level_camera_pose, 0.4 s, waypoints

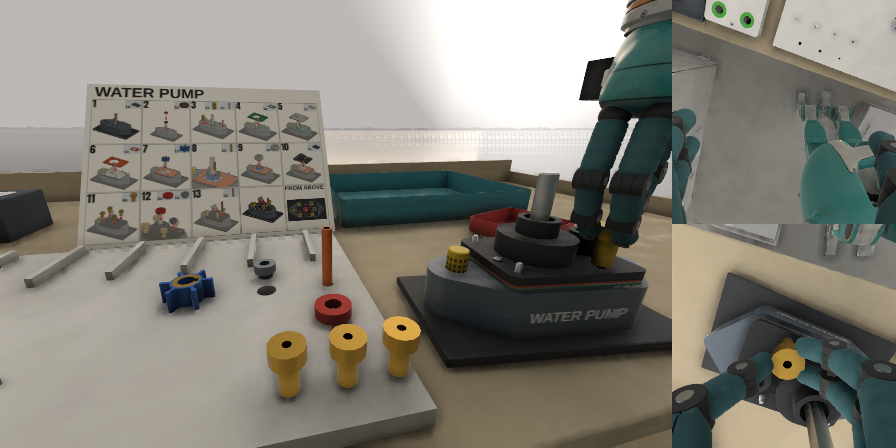R 244 77 237, 1 100 -1, -85 0 -52, 15, tips 0 -16 144, 12 16 146, -12 16 146. L -355 -210 -18, 0 100 0, 88 0 48, 126, tips 0 75 145, 12 -74 147, -12 -74 147. Base. Head -29 18. Camera 188, 0 31 95, 100 0 0
R561519309501600499415500448015t500500500i500500500m500500500 L411447246500600500588500548126t500500500i500500500m500500500 B500500500 E500500

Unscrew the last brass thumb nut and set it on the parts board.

R561519310501600499493499400000t500515494i500488496m500489496 E501499
